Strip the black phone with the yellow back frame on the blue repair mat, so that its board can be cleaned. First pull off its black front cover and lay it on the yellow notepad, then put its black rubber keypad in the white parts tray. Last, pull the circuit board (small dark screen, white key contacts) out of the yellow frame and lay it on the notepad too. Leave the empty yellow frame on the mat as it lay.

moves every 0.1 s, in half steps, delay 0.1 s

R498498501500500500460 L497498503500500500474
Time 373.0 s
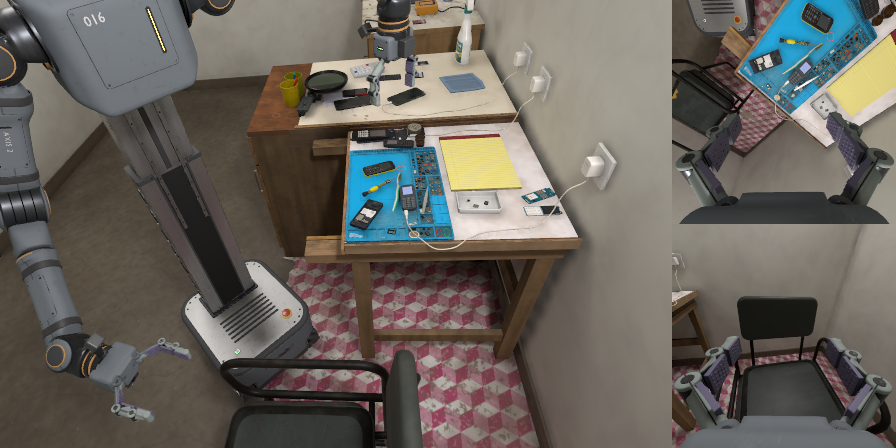C545 R409670322596507471472495404106e323621399 L523611464500600500574500567106e485541534

R498498501489500504460 L497508503500504500500
R498498501468498510460 L497526503498508501500
R498498501438496518460 L497556503496518499500e498562513
R498498501410492527469 L495586504493526498500e497598516
R499498503389492533500 L494612508493534498500e493590517
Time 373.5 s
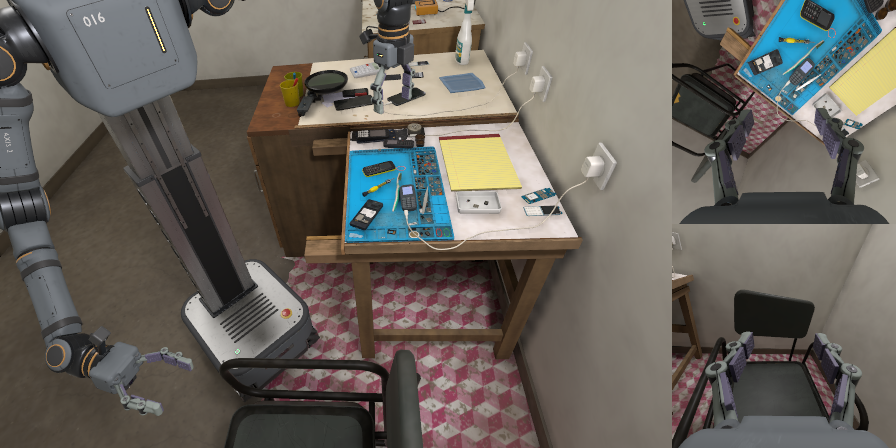C545 R408670322596507471475467409065e323621399 L523619464500600498579501561080e485548535

R499498503377490537500 L492626513492540496500e488584514
R498498501374490538500 L488632521496544493500e478586516
R498498501372490539500 L485630526497546490500
R498498501372492539500 L483624531500546487500
R498500501370492540500 L484616537503546484500
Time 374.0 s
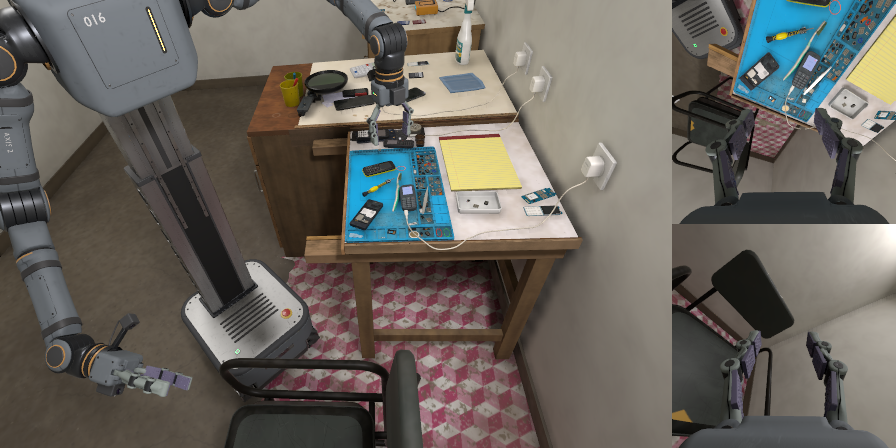C545 R409670322596507472497406467062e323621398 L522645467503600495594499535080e481566538

R498498501370492541500 L484604541505546484500
R498498501372490541500 L485594545510546484500
R498498501384492537500 L486584547512546484500
R498498501402492529500 L488574548512544484500
R498498501433494519500 L491566549513544483500
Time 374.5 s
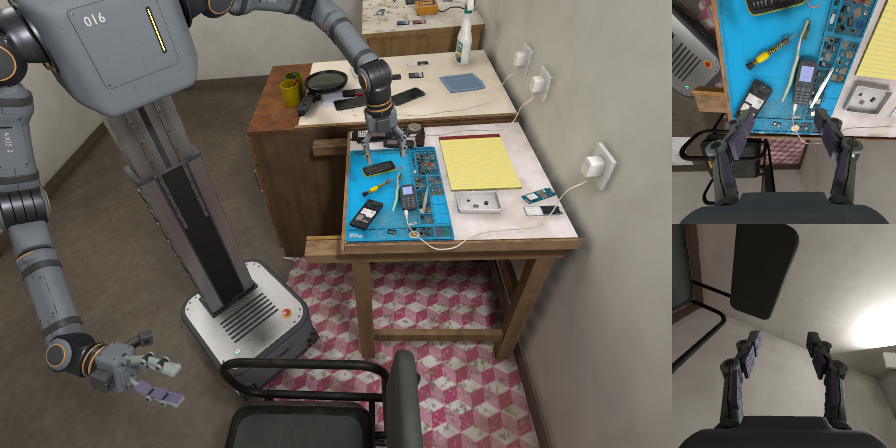C545 R409670322595507471521414548062e323621399 L519664476512599498599488503080e473578542

R498498501462496512500 L491560551516544484500
L493552551516542484500
R498500501494500502500 L493546551519542486500
L495540550519542486500
L495536550520542485500
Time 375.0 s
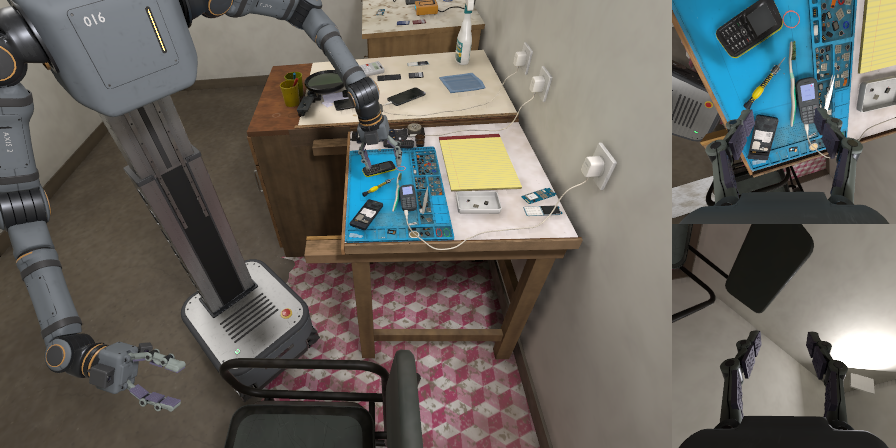C545 R409670322596507472524425562062e323621398 L518676486523597504594479472080e467582545

R498498501 L495532550521542487500
L496528547521542487500
L498524547522542489500
L500520546522542489500
L502516546522542489500
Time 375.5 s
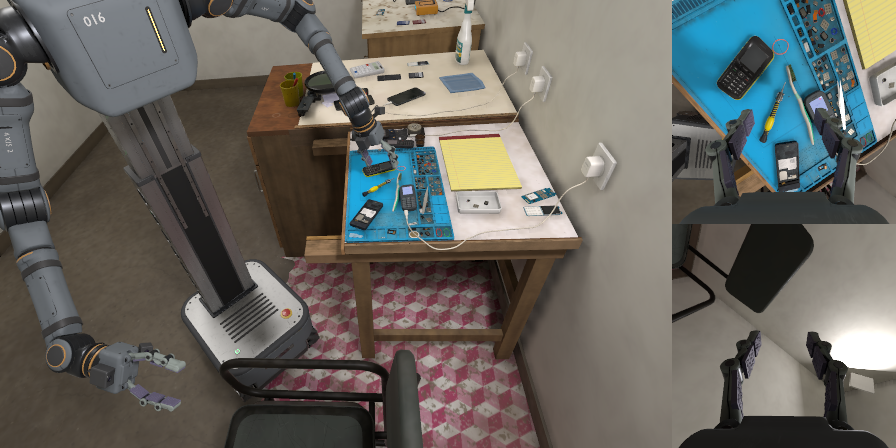C545 R409670322596507471524425561062e323621398 L518682495533594510579478443080e463584547

L499514544522542489500
L501512542524542490500
L500510540524542490500
L502508539524540490500
L501506537524540490500
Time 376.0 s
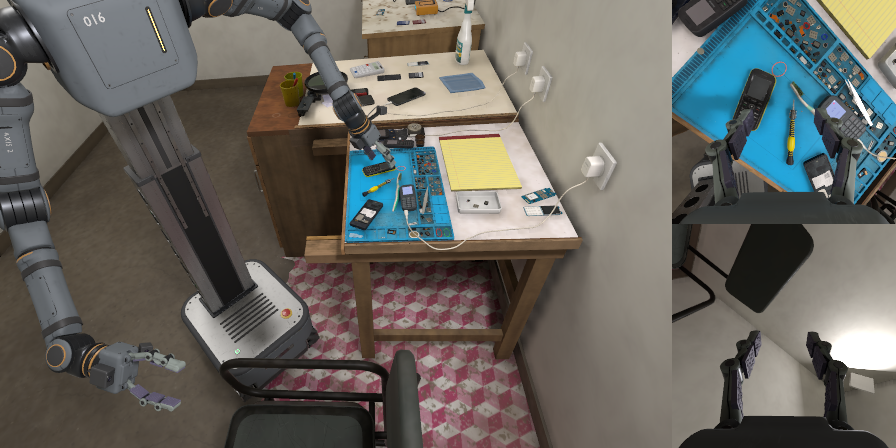C545 R409670322596507471524425561062e323621398 L519685503543589513557485419080e460583549

L501504535525540492500
L500504534525542492500
L500502532523538493500
L500502525519532494500
L498500520513524496500
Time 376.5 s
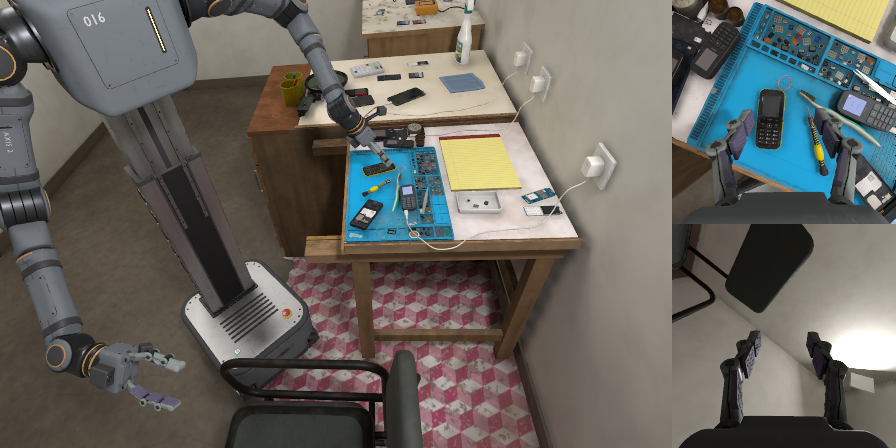C545 R409670322596507471524425561062e323621398 L519686510551585515533497406080e458582551

hold
hold
hold
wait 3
R496498501 L498496501
R496496501
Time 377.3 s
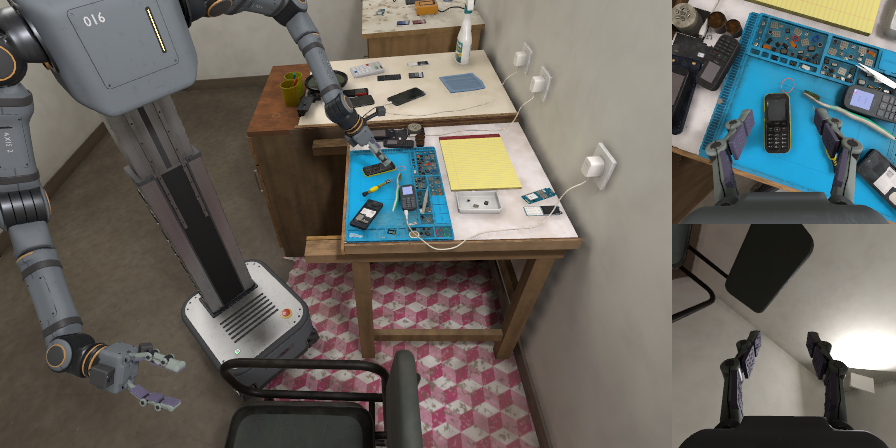C545 R409670322596507471524425561062e323621398 L519686511553584514527500404080e458581552

hold
hold
R496498501
hold
hold
L494506506500500500479
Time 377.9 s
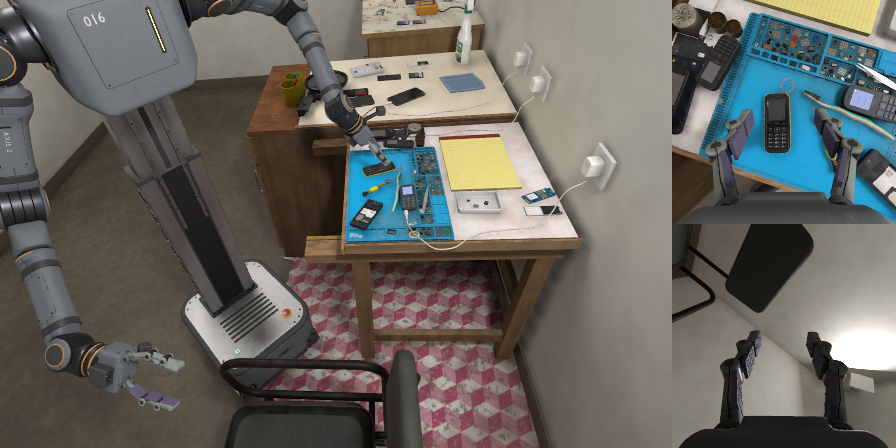C545 R408670322596507471524425561062e323621399 L519686511553584514527500404080e458581552

L489518512
L487536517
L487548517
L490550514
L494542506
